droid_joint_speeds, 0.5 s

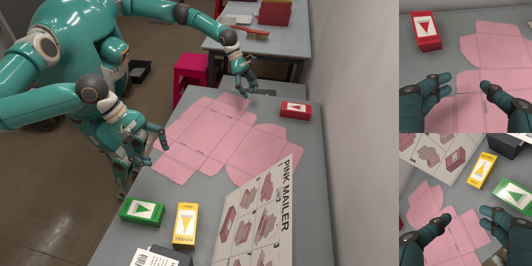R joints 32 88 -9 108 -103 71 -11, 508 -435 206, 52 3 -85, -65 -64 -41, 44, tips 0 -31 146, 12 30 147, -12 30 147. L joints 85 33 -65 57 -104 50 -71, 716 50 113, 49 -36 -79, -41 -90 15, 45, tips 0 32 146, 12 -30 147, -12 -30 147. Torso joints 468. Base. Camera 767 -827 726, -22 68 -70, 96 27 -3

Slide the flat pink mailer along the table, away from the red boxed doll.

[0.48, -0.46, -0.66, -0.15, -0.56, -0.12, -0.46, 0.65, 0.000, 0.000, 0.000, 0.000, 0.000, 0.000, 0.000, 0.000, 0.000, 0.01, 0.01, 0.00, 0.01, 0.00, 0.00, 0.01, 0.64, 0.000, 0.000, 0.000, 0.000, 0.000, 0.000, 0.000, 0.000, 0.000, -0.002, 0.000, 0.000, 0.000]
